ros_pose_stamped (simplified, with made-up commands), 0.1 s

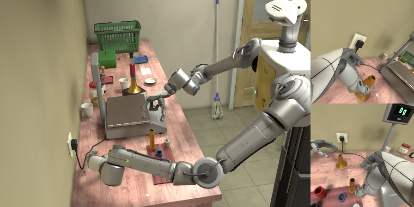R 591 -107 182, 13 42 -90, 95 -30 0, 72, tips 12 7 134, 26 96 135, 6 96 135, -11 43 71. L 800 91 113, -16 -88 -46, -98 18 0, 75, tips 11 -5 134, 25 -96 135, 6 -96 135, -11 -97 131. Base. Camera 526 1115 941, 4 -87 -49, -100 -2 -4
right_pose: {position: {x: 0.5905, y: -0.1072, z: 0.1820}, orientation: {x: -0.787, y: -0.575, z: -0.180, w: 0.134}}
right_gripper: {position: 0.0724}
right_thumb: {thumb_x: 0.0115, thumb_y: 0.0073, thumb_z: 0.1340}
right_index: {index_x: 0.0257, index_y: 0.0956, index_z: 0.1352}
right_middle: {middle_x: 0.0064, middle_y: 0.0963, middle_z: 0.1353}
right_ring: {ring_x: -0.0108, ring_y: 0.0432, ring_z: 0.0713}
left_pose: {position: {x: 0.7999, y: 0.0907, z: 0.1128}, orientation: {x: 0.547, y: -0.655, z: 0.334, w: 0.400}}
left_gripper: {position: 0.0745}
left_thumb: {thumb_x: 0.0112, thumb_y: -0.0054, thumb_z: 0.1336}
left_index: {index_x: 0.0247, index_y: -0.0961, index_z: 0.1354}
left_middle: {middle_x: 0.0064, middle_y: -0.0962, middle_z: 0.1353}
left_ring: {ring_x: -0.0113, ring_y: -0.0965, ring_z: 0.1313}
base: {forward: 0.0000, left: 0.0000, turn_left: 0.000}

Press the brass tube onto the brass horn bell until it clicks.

right_pose: {position: {x: 0.5897, y: -0.1057, z: 0.1641}, orientation: {x: -0.789, y: -0.572, z: -0.184, w: 0.131}}
right_gripper: {position: 0.0539}
right_thumb: {thumb_x: 0.0135, thumb_y: 0.0183, thumb_z: 0.1340}
right_index: {index_x: 0.0257, index_y: 0.0856, index_z: 0.1352}
right_middle: {middle_x: 0.0064, middle_y: 0.0853, middle_z: 0.1353}
right_ring: {ring_x: -0.0106, ring_y: 0.0429, ring_z: 0.0720}
left_pose: {position: {x: 0.7980, y: 0.0833, z: 0.0983}, orientation: {x: 0.548, y: -0.655, z: 0.334, w: 0.399}}
left_gripper: {position: 0.0623}
left_thumb: {thumb_x: 0.0122, thumb_y: -0.0114, thumb_z: 0.1336}
left_index: {index_x: 0.0247, index_y: -0.0911, index_z: 0.1354}
left_middle: {middle_x: 0.0064, middle_y: -0.0912, middle_z: 0.1353}
left_ring: {ring_x: -0.0113, ring_y: -0.0915, ring_z: 0.1312}
base: {forward: 0.0000, left: 0.0001, turn_left: 0.000}
